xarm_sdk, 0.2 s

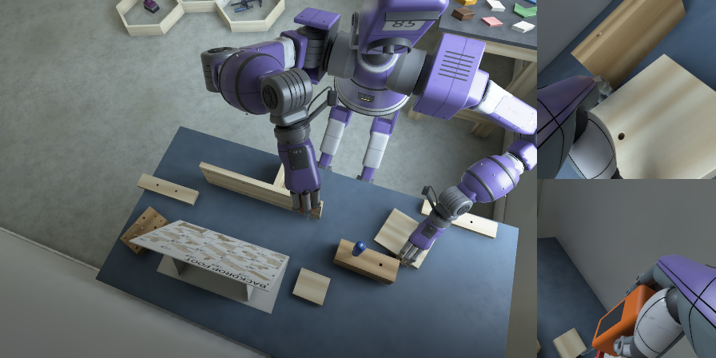R 527 -32 521, 1 5 -100, 87 50 4, 35, tips 10 25 123, 20 74 125, 4 77 125, -13 76 122. L 374 296 4, 0 0 -100, -95 31 0, 96, tips 14 37 105, 20 -130 107, 3 -130 109, -13 -129 106. Base. Camera 792 45 1194, -35 -22 -91, -38 92 -8
right.set_servo_cartesian([526.8, -32.0, 520.8, 177.9, -2.4, 120.1])
right.set_gripper_position(313)
right.move_thumb(10.1, 25.1, 123.3)
right.move_index(20.4, 74.1, 124.8)
right.move_middle(4.1, 76.6, 125.1)
right.move_ring(-13.0, 75.8, 122.4)
left.set_servo_cartesian([374.4, 296.1, 3.7, 180.0, 0.1, -108.3])
left.set_gripper_position(850)
left.move_thumb(14.2, 37.1, 105.3)
left.move_index(19.8, -129.9, 106.8)
left.move_middle(2.9, -129.6, 108.9)
left.move_ring(-12.7, -129.2, 106.0)
base.move(0.0, 0.0, 0.0)

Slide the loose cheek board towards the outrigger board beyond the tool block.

right.set_servo_cartesian([526.5, -32.2, 521.7, 177.9, -2.3, 120.1])
right.set_gripper_position(175)
right.move_thumb(21.0, 74.0, 97.0)
right.move_index(20.2, 44.4, 114.7)
right.move_middle(4.5, 57.8, 119.3)
right.move_ring(-12.9, 74.6, 122.2)
left.set_servo_cartesian([374.4, 296.1, 11.4, 180.1, 0.1, -108.4])
left.move_thumb(14.1, 37.0, 105.5)
left.move_index(19.7, -130.0, 106.7)
left.move_middle(2.9, -128.8, 109.4)
left.move_ring(-12.6, -129.0, 105.9)
base.move(-0.1, -0.1, 0.0)
